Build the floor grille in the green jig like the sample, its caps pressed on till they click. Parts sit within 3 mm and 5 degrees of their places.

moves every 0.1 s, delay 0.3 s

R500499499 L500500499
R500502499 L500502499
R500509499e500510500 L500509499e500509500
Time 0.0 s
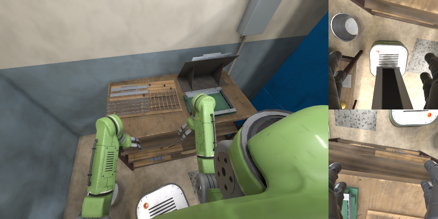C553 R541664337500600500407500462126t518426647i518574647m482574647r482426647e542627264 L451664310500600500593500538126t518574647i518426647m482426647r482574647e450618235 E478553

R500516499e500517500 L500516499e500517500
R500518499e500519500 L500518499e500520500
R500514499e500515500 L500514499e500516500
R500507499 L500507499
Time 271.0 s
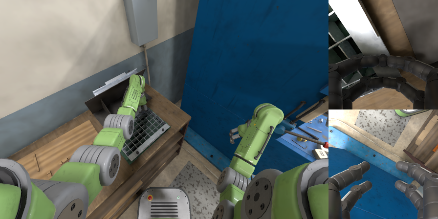C553 R606667326500600499403500522040t518472646i518528647m482528647r482472647e566631268 L463682391500600499473501596009t519512630i518486630m482495630r482505630e459611317 E500553

L502501502
L502500502
L502499502
L503498502
hold
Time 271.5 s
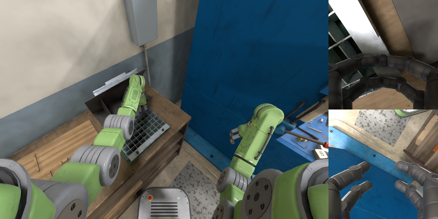C553 R606667326500600500403500522040t518472646i518528647m482528647r482472647e566631268 L463682391500600499474501596009t519512631i518487630m482495630r482505630e459611317 E500553

hold
L501501501
hold
hold
hold
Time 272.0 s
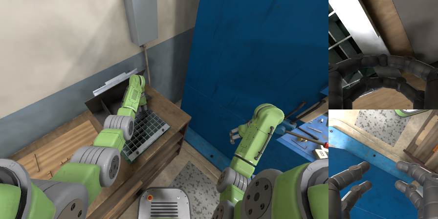C553 R606666325500600499403500522040t518472646i518528647m482528647r482472647e566631267 L464682391500600499474501596009t519512631i518487630m482495630r482505630e459611316 E500553

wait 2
Lm500525479r500475479
Lt500482486i500528479r500475478
Lt500487491i500521487m500518486r500482486
L502500502t500496498i500507497m500504497r500496497
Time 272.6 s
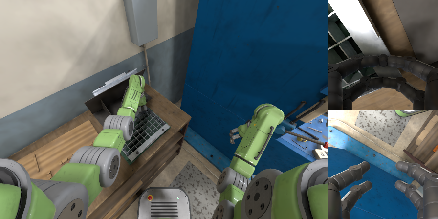C553 R606667325500600500403500522040t518472646i518528647m482528647r482472647e565631267 L463682391500600499474501596009t519512631i518487630m482495630r482505630e459611316 E500553

L502498502t500501500i500500501m500497500r500503500
Li500499500m500495500r500505500
Lt499502499i500498499m500495500r500505500
Lt499502499i500498499
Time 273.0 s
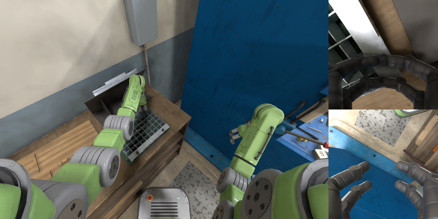C553 R606667325500600500403500522040t518472646i518528647m482528647r482472647e565631268 L464682391500600499474501596011t519513632i518487631m482494630r482506630e459611316 E500553

Lt499506499i500494499m500492500r500508500
Lt500506500i500492500m500489501r500511501
Lt500503500i500495500
Li500499500r500505500
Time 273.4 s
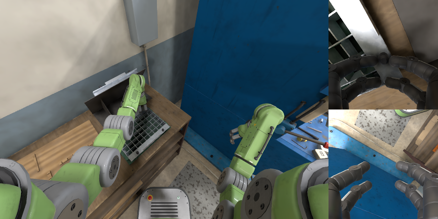C553 R606667325500600500403500522040t518472646i518528647m482528647r482472647e565631268 L464681391500600499474501596020t518518631i518482631m482487630r482514630e459611316 E500553

Li500502500m500498500
hold
hold
Lm500501500r500499500
hold
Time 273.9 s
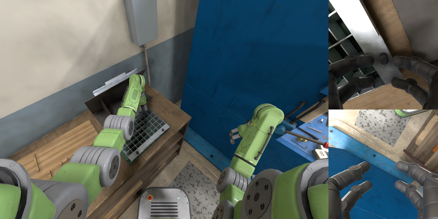C553 R606667326500600500403500522040t518472646i518528647m482528647r482472647e565631268 L464681391500600499474501596023t518520631i518480631m482480630r482520630e459611316 E500553

hold
hold
L500503502
L500503503
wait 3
L501489501
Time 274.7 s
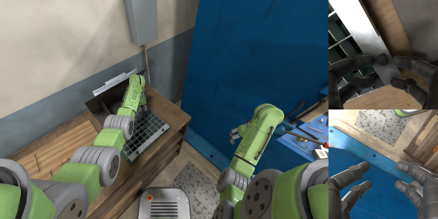C553 R606667326500600500403500522040t518472646i518528647m482528647r482472647e565631268 L463682391500600499474501596023t518520631i518481631m482480630r482520630e459611317 E500553

L501476501t500503500i500497500m500497500r500503500
L500467500500497500500t500509500i500491500m500491500r500509500
L497464497499494500500t500513502i500486503m500486503r500514503
L491462492499491500500t500514507i500483510m500483510r500517510
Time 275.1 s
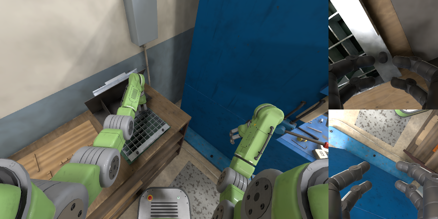C553 R606667325500600499403500522040t518472646i518528647m482528647r482472647e565631268 L463676391500600500474500596024t518520631i518480631m482480630r482520630e459611316 E500553

L484466485499490500500t500517515i500482515m500482515r500518515
L475477474499489500500t500515513i500488511m500488511
L467488466499488500500i500491507m500491507r500509507
L463496462499488500500t500504502i500496502m500496502
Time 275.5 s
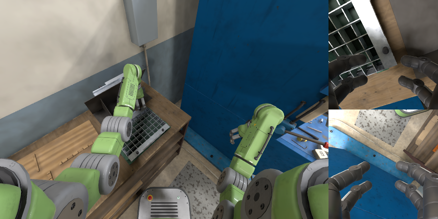C553 R606667325500600499403500522040t518472646i518528647m482528647r482472647e565631268 L458659386500600500461500592067t518541642i518458643m482458643r482542643e457610312 E500553

L462500461498487501500
L462502461498487501500i500499500
L462503461498488500500
L462502460498488500500
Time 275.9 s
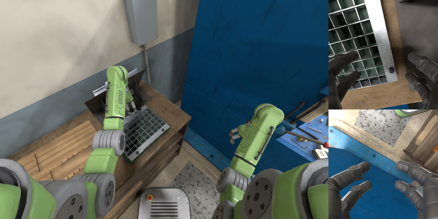C553 R606666326500600500403500522040t518472646i518528647m482528647r482472647e566631268 L442657369500600501444500583079t519548647i518453647m482452646r482548647e450616298 E500553

L462502460499487501500
L462502460499487501500
L462502460498487500500
L461502460498487500500
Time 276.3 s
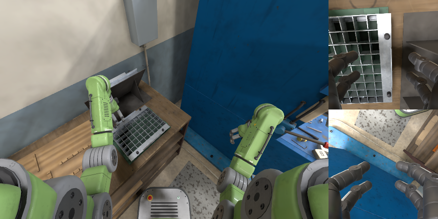C553 R606667326500600499403500522040t518472646i518528647m482528647r482472647e566631268 L425657351500600501430499571080t519548647i518452647m482452646r482548647e445620284 E500553

L461502461499488501500
L462501460499487501500
L462501460498487500500
L462501460498487500500
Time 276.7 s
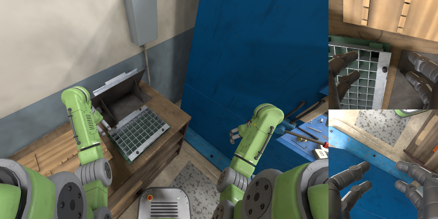C553 R606667326500600500403500522040t518472646i518528647m482528647r482472647e566631268 L410657336501600501419500559080t519548647i518452647m482452646r482548647e443621272 E500553

L462502460499488501500
L463501461499488501500
L466501465499489501500
L474501473499493501500
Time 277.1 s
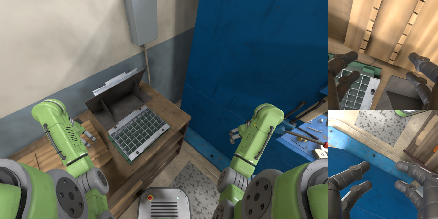C553 R606667326500600500403500522040t518472646i518528647m482528647r482472647e566631268 L393657319501600501409500542080t519548647i518452647m482452646r482548647e441620265 E500553

L483501482
L493501492
hold
Le501483498
